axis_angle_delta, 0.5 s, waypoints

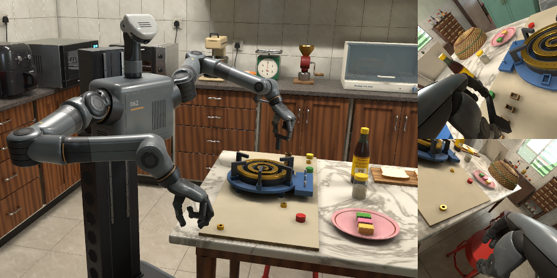R 564 -250 123, 0 0 -100, 71 70 0, 30, tips 17 23 123, 26 70 125, 6 70 124, -13 40 66. L 365 552 148, -1 1 -100, -100 9 1, 32, tips 17 -14 124, 26 -79 125, 6 -45 64, -14 -43 57. Base. Camera 1270 -1042 681, -61 74 -29, 77 64 2

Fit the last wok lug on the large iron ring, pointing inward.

right position: 0.0 0.0 0.0; gripper: 3.1; thumb: 0.0 0.0 0.0; ring: 0.0 0.0 0.0
left position: 2.0 -12.1 0.6; rotation: -0.01 0.00 -1.00 36.0; gripper: 1.5; thumb: 0.6 -3.5 -0.9; index: -0.3 3.5 -1.1; middle: 0.0 0.0 0.0; ring: 0.0 0.0 0.0
base: 0.0 0.0 0.0
